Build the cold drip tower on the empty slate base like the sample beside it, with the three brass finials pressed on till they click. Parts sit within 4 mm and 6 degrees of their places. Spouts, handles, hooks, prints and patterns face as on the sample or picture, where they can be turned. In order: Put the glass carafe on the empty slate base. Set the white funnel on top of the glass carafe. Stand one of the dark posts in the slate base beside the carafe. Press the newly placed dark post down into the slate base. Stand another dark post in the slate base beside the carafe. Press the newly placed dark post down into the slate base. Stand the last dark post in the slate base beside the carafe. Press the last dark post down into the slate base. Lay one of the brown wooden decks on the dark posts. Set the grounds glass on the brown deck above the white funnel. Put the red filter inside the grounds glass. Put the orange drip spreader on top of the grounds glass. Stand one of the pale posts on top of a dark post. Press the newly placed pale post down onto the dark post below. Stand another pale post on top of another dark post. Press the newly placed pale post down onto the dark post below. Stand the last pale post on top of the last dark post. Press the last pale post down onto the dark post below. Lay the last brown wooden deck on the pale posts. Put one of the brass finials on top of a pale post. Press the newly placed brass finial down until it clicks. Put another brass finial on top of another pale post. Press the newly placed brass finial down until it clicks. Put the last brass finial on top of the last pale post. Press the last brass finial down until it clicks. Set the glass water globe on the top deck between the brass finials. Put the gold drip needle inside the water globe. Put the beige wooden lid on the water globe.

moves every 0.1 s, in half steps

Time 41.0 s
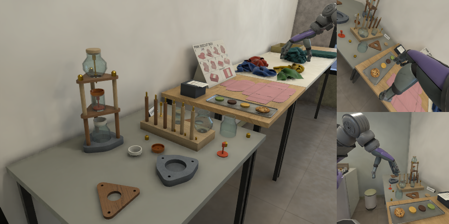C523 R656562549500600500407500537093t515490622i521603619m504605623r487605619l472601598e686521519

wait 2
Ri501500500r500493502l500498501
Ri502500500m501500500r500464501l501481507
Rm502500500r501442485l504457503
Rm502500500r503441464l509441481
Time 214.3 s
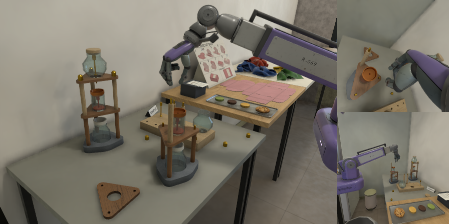C523 R511567461500600499404500473024t515528621i523566623m506567622r491531577l482532569e560525466

R502540610501514501500i500503500r500500501
R504542610503510500500m500501500
R506542606501508499500
R507546604500506500500
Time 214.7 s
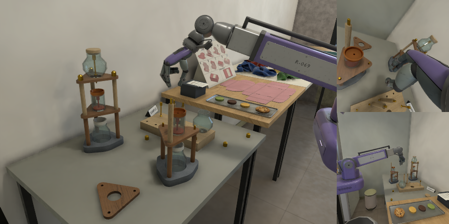C523 R512576483501600500402500481027t515527622i523569623m506569623r491531579l481532571e561532483

R506548603501504501500
R507552599501504501500
R508554592503504500500
R506552576501504501500
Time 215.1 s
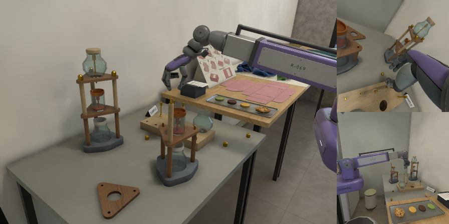C523 R513586503500600500401500484027t515527622i523569623m506569623r491531579l481532571e561540499

R505548556500504500500
R504540531
R503528514503502500500
R503516503
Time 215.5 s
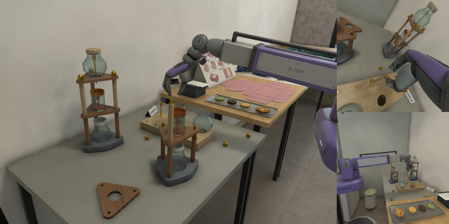C523 R514595511500600500401500485027t515527622i523569623m506569623r491531579l481532571e562547505

hold
R501498499500500500500
hold
R501498501
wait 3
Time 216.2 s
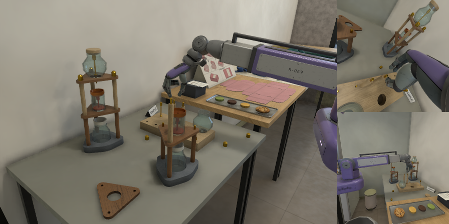C523 R514596511500600500401500486027t515527622i523569623m506569623r491531579l481532571e562548505

R501506499
R500516500
R500526500
R501534501
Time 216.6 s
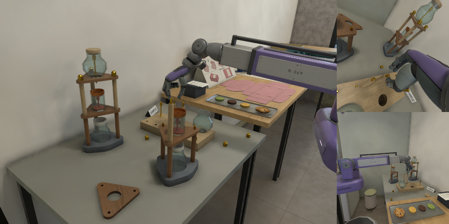C523 R514600511500600500401500486027t515527622i523569623m506569623r491531579l481532571e561551505

R503536500
R503536500
R503530500
R501522501
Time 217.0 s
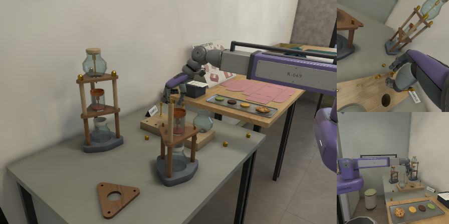C523 R514607511500600500401500485027t515527622i523569623m506569623r491531579l481532571e562557504

R501510501
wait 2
Rt500501500m500499500
Rt500504500i500497500m500495500
Ri500494500m500492500
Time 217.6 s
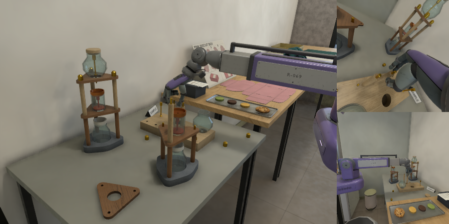C523 R514608511500600500401500486024t515528622i523568623m506567623r491531579l481532571e562558505

Rt500504500i500491499m500495500
Rt500504500i500496500m500495500
Ri500498500
Rt500504500i500499500
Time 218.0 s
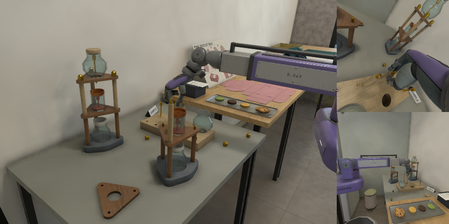C523 R514607511500600500401500486013t515533622i523561623m506561623r491531579l481532571e562558505

Rt500502499i500501500r500500499
Rt500507497i500498499m500496498r500499497l501500498
Rt500507497r500499496l502499496
Rt500507498i499497500m499494498r500499496
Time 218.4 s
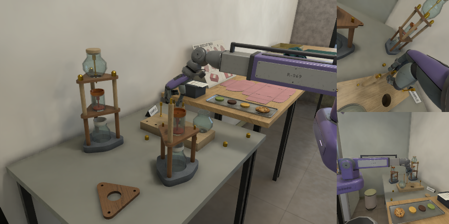C523 R514608511500600500401500486011t516535621i524561622m507560623r491531576l482531568e562558505

Rt500509498i499496500m499494498r500499496l502500496
Rt500511496i499495499m499493497r500499496l502500496
R501486499t501512496m500493497r500499496l501500496
R501472499t501512496i499494499m500491497r500499496l501499496
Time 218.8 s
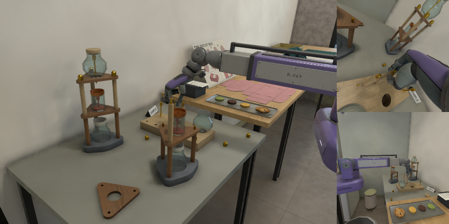C523 R514607511500600500401500486010t516535621i523560622m506560623r491529572l483531563e562557504

R497452494500506500500r500499496l501499496
R494436489500512500500r500499496
R489422479499522499500t500512496m500493497r500499496l500500498
R486418471499530499500t500510496i500497499m500494497r500500496l500501499
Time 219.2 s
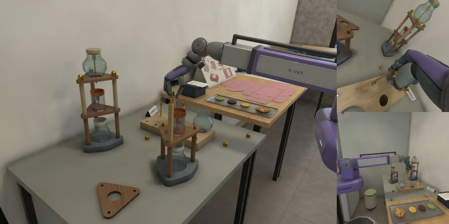C523 R512595509501600500400501493010t516535622i523559622m506559623r492528568l484530559e561548501

R487412464500536497500l500501499
R490412458498538496500r500500497l500501499
R497418456497538494500r500500497
R502424456497540492500
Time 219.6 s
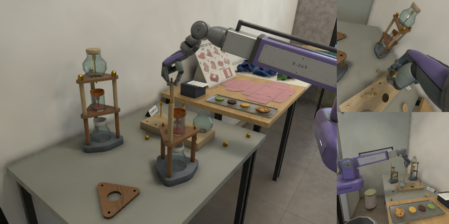C523 R510578501503600498402504519010t516534621i524559622m507559623r492528565l483531557e558533489

R512432454497540492500
R519442453495540490500t500509497r500501498
R525452452493538490500
R526460454491538489500
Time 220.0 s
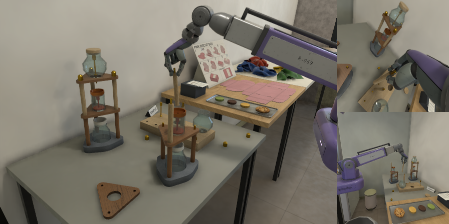C523 R513567491508599494411510545010t516534621i524559622m507559623r492529564l483531556e558522477

R529466456490538491500
R532474456490538491500i499498499
R534482458490538491500
R535488459490538491500
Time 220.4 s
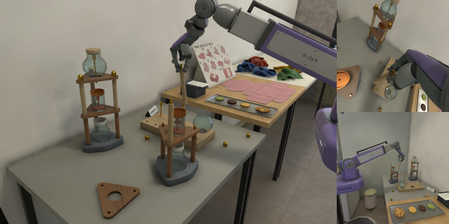C523 R519561482511598484427519566010t516534622i523560622m507559623r492529564l483531556e559517468

R535494462488538492500
R534500463490538493500t499511496i500496499
R533506468488538495500
R531510469490538496500m499493497
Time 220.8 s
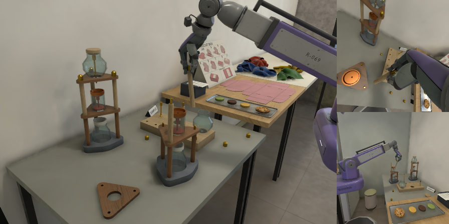C523 R526561474510596474448527581010t515535621i524559622m507559623r492529564l483531556e561516461

R527516473491538498500t500512496m499492497
R525520476494538497500t501514495i499495499m499491496
R522526479494540497500
R518528484496538499500
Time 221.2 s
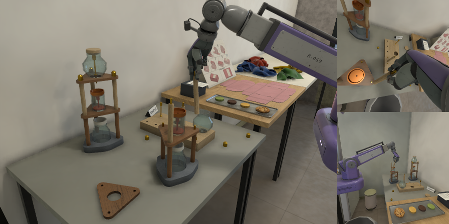C523 R530565468503595468472532591009t515535621i524559622m506559623r492529564l483531556e563519456

R512528490497528500500t500512496
R507524495499516499500t500511497i499496499m500492497
R504516498t500510497i499497499m500493497
Rt500509497
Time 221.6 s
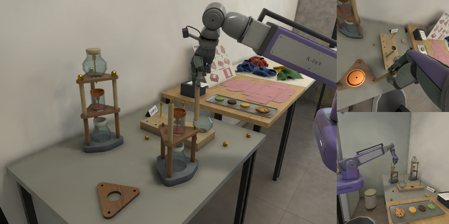C523 R531570466499594467485533593009t515535622i523559622m506559623r492529564l483531556e563523454

Rt500508497i500498499m500495497
Rt500507498i500499500m500495498l501500501
Rl501500502
Rr500501499l501500503
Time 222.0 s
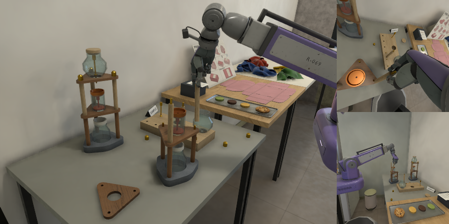C523 R532571466499594466485533593010t515534622i524559622m506559623r492529564l483531556e563523454

Rt500506498r500501500
hold
Rr499500500l500500503
R500502503499500501500m500495498
R502506504499500504500
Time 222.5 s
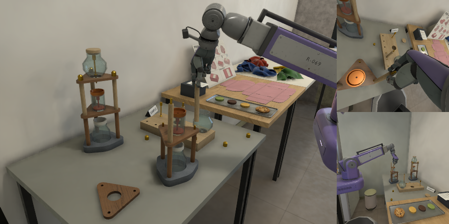C523 R531571466499594466485533593010t515534622i524560622m506559623r492529567l483531559e563523454

R502512504497502506500r500500499
R502512504497502506500
R500512503
R501510501
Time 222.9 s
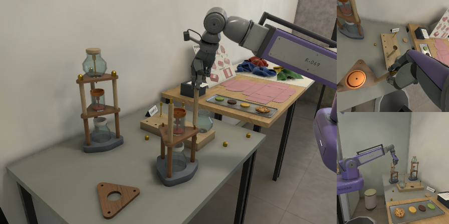C523 R531573467496594465485534593010t515534622i524560622m506559623r492529567l483531559e565526455

R501506499
R501502496
R501498493
R501498493
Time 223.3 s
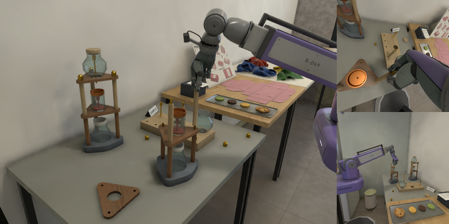C523 R531574466496594465485534593010t515534622i524560622m506559623r492529567l483531559e565526454

R501496490503500500500
R501494487507500501500
R499492480514500499500
R499492469524500498500
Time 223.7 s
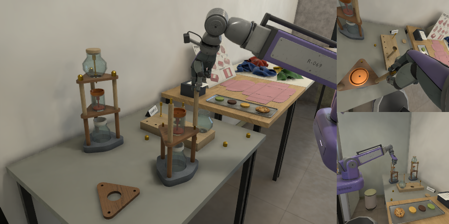C523 R531573462496596472485527595010t515534622i524560622m506559623r492529567l483531559e565526450

R497494462530500497500
R497496459532500497500
R499498463530500497500
R499498469525500496500
